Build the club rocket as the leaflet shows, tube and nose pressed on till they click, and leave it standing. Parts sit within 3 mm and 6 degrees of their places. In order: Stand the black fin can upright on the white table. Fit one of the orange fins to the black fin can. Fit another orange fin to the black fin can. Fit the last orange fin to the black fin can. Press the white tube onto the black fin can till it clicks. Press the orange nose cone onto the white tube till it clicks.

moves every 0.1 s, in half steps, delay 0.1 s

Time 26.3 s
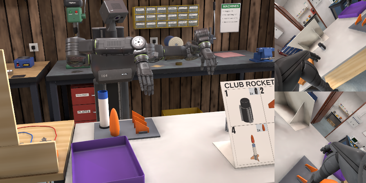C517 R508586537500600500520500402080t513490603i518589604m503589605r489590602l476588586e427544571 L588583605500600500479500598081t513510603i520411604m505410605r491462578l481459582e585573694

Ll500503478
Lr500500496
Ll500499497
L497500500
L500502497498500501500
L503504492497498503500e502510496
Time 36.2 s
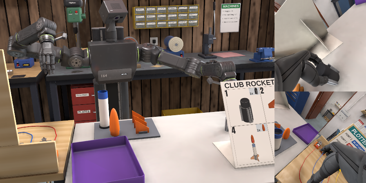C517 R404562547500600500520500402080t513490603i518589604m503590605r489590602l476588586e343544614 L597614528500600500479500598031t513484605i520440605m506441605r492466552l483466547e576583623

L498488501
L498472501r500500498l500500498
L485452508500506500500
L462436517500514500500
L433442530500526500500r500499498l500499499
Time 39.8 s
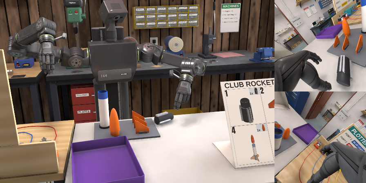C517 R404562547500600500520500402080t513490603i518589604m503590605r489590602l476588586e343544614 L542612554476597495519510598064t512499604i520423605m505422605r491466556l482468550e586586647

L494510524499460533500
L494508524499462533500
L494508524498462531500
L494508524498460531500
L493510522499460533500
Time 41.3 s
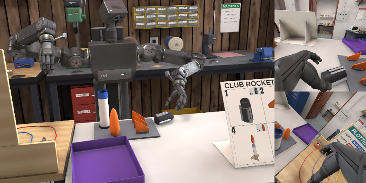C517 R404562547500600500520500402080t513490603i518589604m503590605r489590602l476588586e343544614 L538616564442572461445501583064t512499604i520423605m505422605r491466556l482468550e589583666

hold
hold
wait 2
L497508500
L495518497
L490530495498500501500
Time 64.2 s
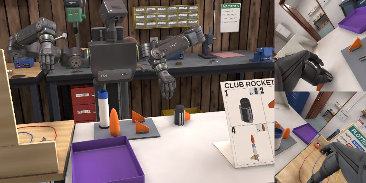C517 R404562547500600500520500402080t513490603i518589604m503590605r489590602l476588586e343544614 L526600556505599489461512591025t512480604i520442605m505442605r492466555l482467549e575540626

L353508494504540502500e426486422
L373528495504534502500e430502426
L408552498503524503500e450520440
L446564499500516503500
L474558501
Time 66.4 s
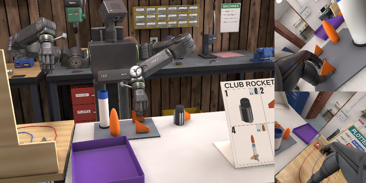C517 R404562547500600500520500402080t513490603i518589604m503590605r489590602l476588586e343544614 L496622554502600491488509599025t512480604i520442605m505442605r492466555l482467549e558548604

hold
L503502503501500502500
hold
hold
L501498502
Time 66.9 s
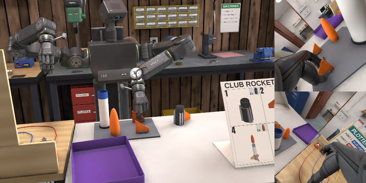C517 R404562547500600500520500402080t513490603i518589604m503590605r489590602l476588586e343544614 L496624554501600492488508599025t512480604i520442605m505442605r492466555l482467549e558549604

hold
Lt500496500i500503500m500505500l501501501
hold
Li500503500m500505500
Lt500497500i500503500m500505500
Li500503500m500505500
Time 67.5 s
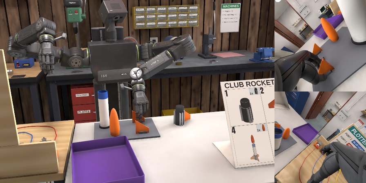C517 R404562547500600500520500402080t513490603i518589604m503590605r489590602l476588586e343544614 L496624554501600492488508599018t513476604i520445605m505446605r492466555l482467550e559549604

Lt500497500i500503500m500505500
Lt500497500i500503500m500505500
Lt500497500i500503500m500505500
Lt500497501i500503501m500505500
Lt500497501i500504501m500504500
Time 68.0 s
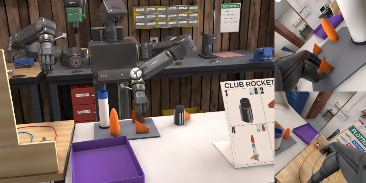C517 R404562547500600500520500402080t513490603i518589604m503590605r489590602l476588586e343544614 L496624554501600492488508599008t513472604i520449605m505454605r492466555l482468550e559549604

Lt500496500i500505500
Lt500494500i500507500m500500499
Lt500491497i499504498m500504497
Lt502477490i497510495m499512493r500500498l500500498
L501490502t505466479i496516490m498519488
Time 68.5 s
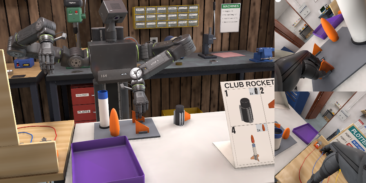C517 R404562547500600500520500402080t513490603i518589604m503590605r489590602l476588586e343544614 L496624554501600492488508599000t513468605i520456606m505456605r492466555l482468550e559549604

L501472502t506464476i496518490m498521486r500500498l501500498
L510452499498508501500r500500498l501500498
L526436493497522500500m498521486r500500498
L543438489498536501500i496518490r500500498l500500498e553466560
L553450485498544501500r500500498l500500498
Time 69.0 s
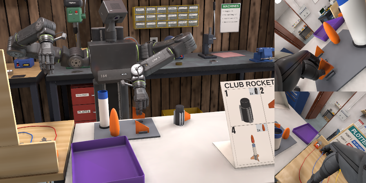C517 R404562547500600500520500402080t513490603i518589604m503590605r489590602l476588586e343544614 L498618554501600492492508599000t513466604i519456605m505457605r492466552l483467547e561546607

L559466482497548503500
L559474482497550503500t505465477r500500498l500499498
L561478481497550503500
L562478483498550501500e541508552
L561478481496550501500r500499498l500499499e537518545
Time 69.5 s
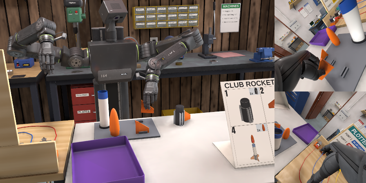C517 R404562547500600500520500402080t513490603i518589604m503590605r489590602l476588586e343544614 L508611550497600492525509597000t513466604i519456605m505457605r492466549l482467544e572543620

L561478481496550501500e535532536
L562478480496550501500e529540527
L562478480496550501500e523546517
L561480481497552503500e518546511
L558480481497552503500t504465477r499499499l500499499
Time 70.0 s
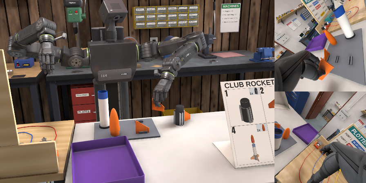C517 R404562547500600500520500402080t513490603i518589604m503590605r489590602l476588586e343544614 L521607546494599492556510583000t514466604i519456605m505458605r492465547l482466543e579549628

L558480481497552503500
L558478481497552503500
L559478482497552503500
L558478484496552501500
L556480482497552500500
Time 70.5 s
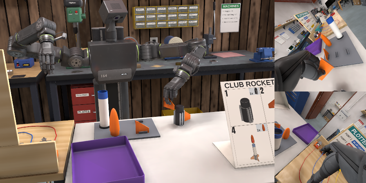C517 R404562547500600500520500402080t513490603i518589604m503590605r489590602l476588586e343544614 L532603542489599494581512558000t513466604i519456605m505458605r491464547l482465542e580557626

L556482482497552500500
L554484482498548501500
L548488485498542501500e455494443
L536498490500534500500e458492452
L524508494499522498500e470492465
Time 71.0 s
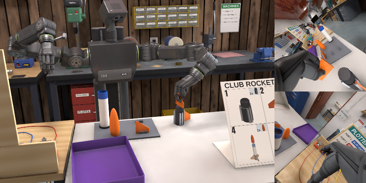C517 R404562547500600500520500402080t513490603i518589604m503590605r489590602l476588586e343544614 L543600538486599497595514527000t514466604i519456605m505458605r491464547l482465542e574560617

L511514498
hold
hold
Lt503465478i496517491
hold
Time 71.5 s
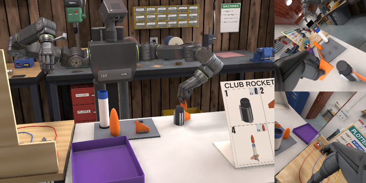C517 R404562547500600500520500402080t513490603i518589604m503590605r489590602l476588586e343544614 L546601537486599498597514518000t514466604i519456605m505458605r491464547l482465542e571559613

hold
hold
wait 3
L500502503499504498500
L500508503497508497500e492498494
L500520503495514497500e487492485
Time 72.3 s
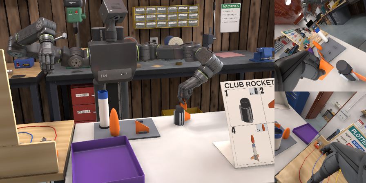C517 R404562547500600500520500402080t513490603i518589604m503590605r489590602l476588586e343544614 L546602537487599498598513517000t513466604i520456605m505458605r491464547l482465542e571559613

L500528503495518497500e480486480
L500532503495516497500e483492483
L500532503496512495500
L501528504
L501524504t502465477m498521485
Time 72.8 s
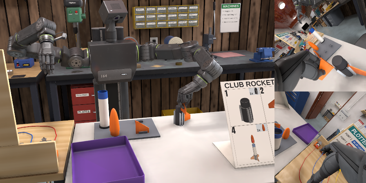C517 R404562547500600500520500402080t513490603i518589604m503590605r489590602l476588586e343545614 L546607537489599496599511507000t513466604i520456605m505458605r491464547l482465542e568558611

L500520503
L500516503
hold
L500504503
hold
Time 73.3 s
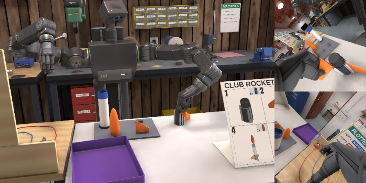C517 R404562547500600500520500402080t513490603i518589604m503590605r489590602l476588586e343545614 L547611537489599496599511506000t513466604i520456605m505458605r491464547l482465542e568560610

hold
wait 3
L500512503
L500528503
L500548503
L500560503
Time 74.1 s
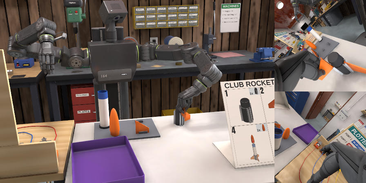C517 R404562547500600500520500402080t513490603i518589604m503590605r489590602l476588586e343545614 L547613537490599495599511506000t513466604i520456605m505458605r491464547l482465542e568561610

L503564503500496500500
L505558503500488500500
L511540506500476500500
L515520508498462501500
Re502496499 L521506511498454501500t502466478i496516492e548510554
